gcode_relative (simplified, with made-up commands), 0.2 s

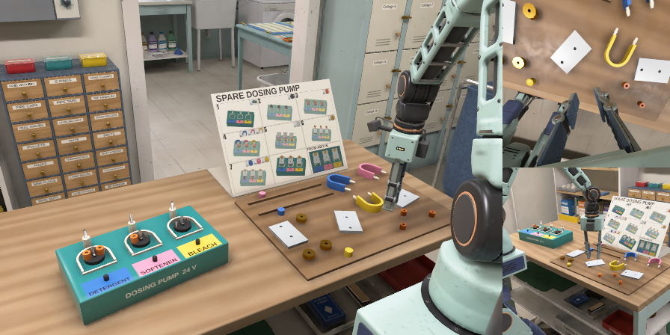R 390 -209 106, 0 1 -100, 54 -84 -1, 34. Base. Camera -208 512 635, 78 -43 -46, -47 -88 3

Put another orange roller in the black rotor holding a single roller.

G91 G1 X-9.0 Y-34.0 Z-21.0 A-0.1 B0.0 C-4.4 S33.8
